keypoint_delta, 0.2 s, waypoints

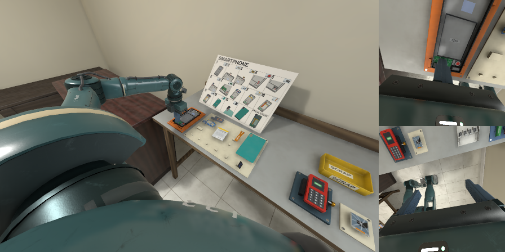R 454 203 -87, 0 100 0, 74 0 -67, 110. L -64 438 524, 2 100 1, 75 -1 -66, 0. Base. Camera 461, 0 68 73, 100 0 0

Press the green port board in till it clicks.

R500500502500500500500499500 L500502501498500498498500498 B500500500
